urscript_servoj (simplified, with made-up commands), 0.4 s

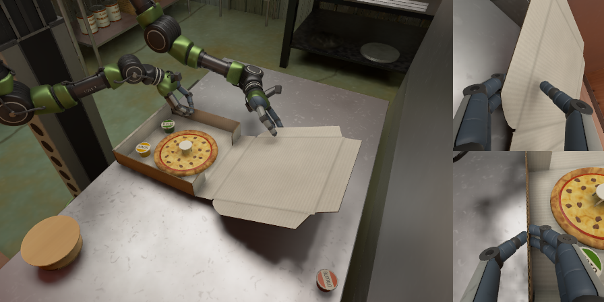R joints -55 -6 105 -4 -42 127, 435 134 51, 70 2 -71, 3 -100 -1, 0, tips 0 -7 145, 12 7 145, -12 7 146. L joints 8 24 54 101 -69 36, 753 135 81, 76 -48 -43, -11 -75 65, 38, tips 0 27 146, 12 -28 147, -12 -27 147. Torso joints 707. Base. Camera 939 -547 710, -32 61 -72, 88 47 0
right: servoj([-0.9544, -0.1083, 1.8399, -0.0644, -0.7322, 2.2241])
right: rq_move(255)
right: set_thumb([0.000, -0.007, 0.145])
right: set_index([0.012, 0.007, 0.145])
right: set_middle([-0.012, 0.007, 0.146])
left: servoj([0.1454, 0.4191, 0.9357, 1.7547, -1.2054, 0.6249])
left: rq_move(179)
left: set_thumb([0.000, 0.027, 0.146])
left: set_index([0.012, -0.028, 0.147])
left: set_middle([-0.012, -0.027, 0.147])
set_torso([0.707])
set_base([0.000, 0.000, 0.0000])

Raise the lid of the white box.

right: servoj([-0.9550, -0.1064, 1.8317, -0.0633, -0.7358, 2.2276])
right: set_thumb([0.000, 0.013, 0.134])
right: set_index([0.012, -0.009, 0.137])
right: set_middle([-0.012, -0.011, 0.137])
left: servoj([0.1691, 0.4455, 1.0572, 1.5404, -1.4090, 0.5611])
left: rq_move(183)
left: set_index([0.012, -0.023, 0.146])
left: set_middle([-0.012, -0.026, 0.147])
set_base([0.000, 0.000, 0.0001])
